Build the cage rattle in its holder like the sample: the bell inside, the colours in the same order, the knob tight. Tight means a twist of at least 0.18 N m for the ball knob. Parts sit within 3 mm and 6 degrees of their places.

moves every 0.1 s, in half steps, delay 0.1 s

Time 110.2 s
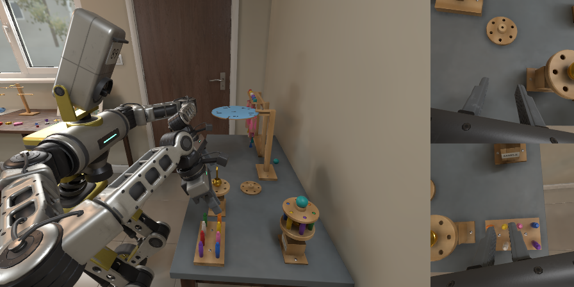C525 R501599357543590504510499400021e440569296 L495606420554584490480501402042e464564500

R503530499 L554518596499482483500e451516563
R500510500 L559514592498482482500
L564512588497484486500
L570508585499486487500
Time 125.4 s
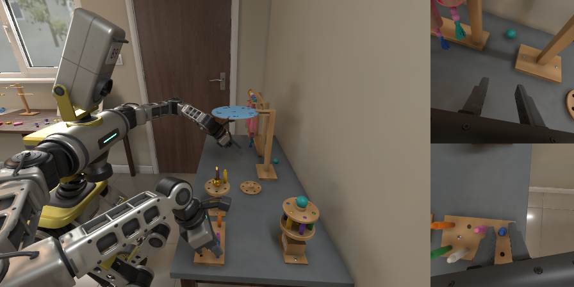C525 R501618340542590510523500403021e426570286 L530612467572569503504500400042e445569521

hold
R500500500500498500479
hold
hold
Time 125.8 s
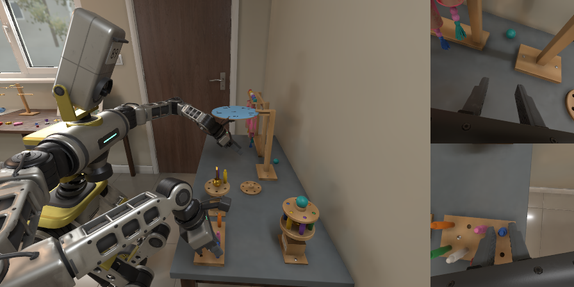C525 R501618340542590510524500403012e426570285 L530612467572569503504500400042e445569521

hold
R500496500
R500482500
R502464501
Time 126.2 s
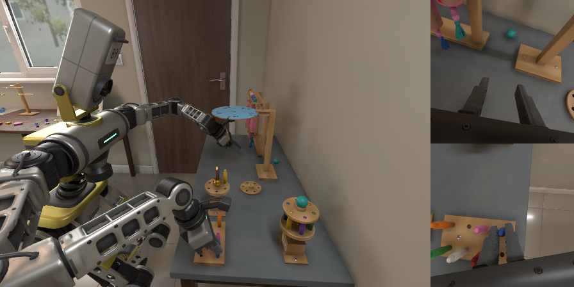C525 R501618340542590511524500403011e425570285 L530612467572569503504500400042e445569521

R502446511500496500500
R502436526499490502500
R507436540500480500500e528472516 Le499500502
R507446550500470500500
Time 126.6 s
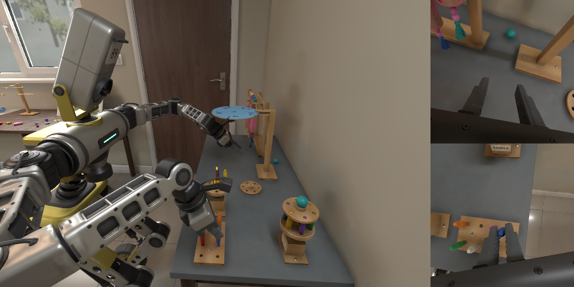C525 R502606344541590513529500404011e428567287 L530612467572569503504500400042e445569521

R508458553500468500500
R506466552500468500500
R506472552500466500500
R506474552500466500500
